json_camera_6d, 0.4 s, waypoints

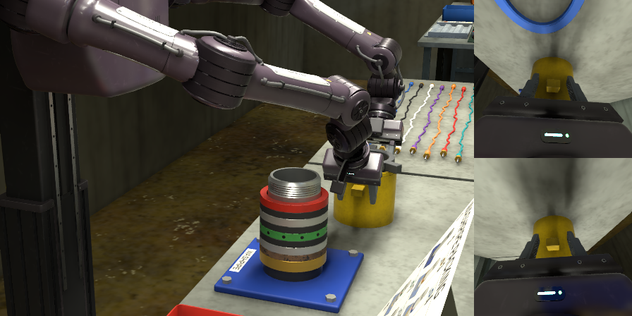R 246 77 1437, 20 62 76, -94 -10 33, 56. L 306 30 1589, -20 94 -26, 94 11 -34, 56. Camera 583, 0 -95 -30
{"right": {"position": [0.246, 0.077, 1.437], "rotation": [-0.284, 0.780, -0.557, -0.937, -0.104, 0.332], "gripper": 0.056}, "left": {"position": [0.306, 0.030, 1.589], "rotation": [0.289, 0.313, 0.905, 0.936, 0.105, -0.335], "gripper": 0.056}}

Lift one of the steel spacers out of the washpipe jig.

{"right": {"position": [0.245, 0.029, 1.422], "rotation": [-0.279, 0.777, -0.565, -0.939, -0.097, 0.330], "gripper": 0.056}, "left": {"position": [0.305, -0.017, 1.573], "rotation": [0.284, 0.322, 0.903, 0.938, 0.101, -0.331], "gripper": 0.056}}
